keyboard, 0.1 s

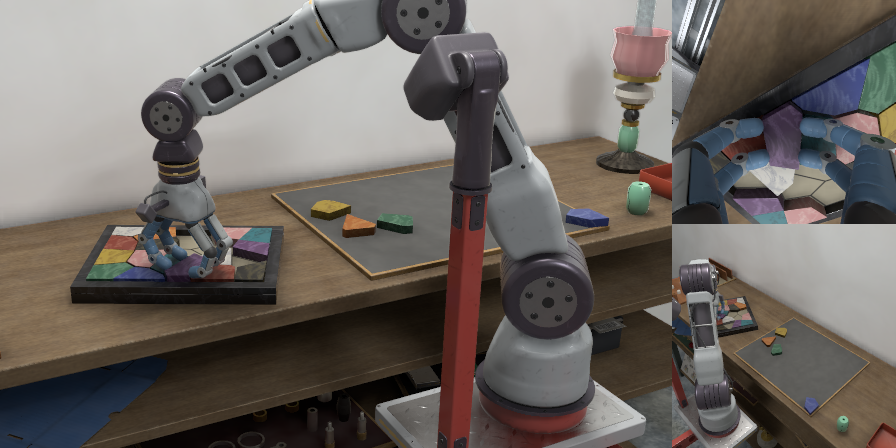R -221 586 1244, 2 100 3, -88 0 47, 35, tips 19 -27 131, 18 24 131, -18 23 130, -18 -24 131. Camera 620, 0 38 93, 100 -1 0

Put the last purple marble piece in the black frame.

> z2
